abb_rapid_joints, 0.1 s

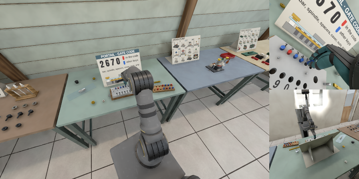R joints 12 36 0 92 -22 17 29, 599 -118 78, 0 0 -100, 93 -37 0, 5, tips 13 32 105, 20 48 105, 5 50 105. Torso joints 516. Base. Camera 9 119 688, 59 -33 -74, -49 -87 0
MoveAbsJ [11.8,35.5,0.1,92.5,-21.8,16.6,29.0], vmax, fine, tool0;
g_MoveTo 4.8;
Set_thumb [12.6,31.8,104.7];
Set_index [19.9,48.1,105.3];
Set_middle [5.3,50.2,105.3];
Set_torso [516.4];
Set_base [0.0,0.0,0.0];

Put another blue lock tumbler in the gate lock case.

MoveAbsJ [11.8,35.5,0.1,92.6,-21.8,16.2,29.0], vmax, fine, tool0;
g_MoveTo 0.0;
Set_thumb [13.7,38.2,102.7];
Set_index [19.5,45.7,104.6];
Set_middle [5.2,47.5,104.0];
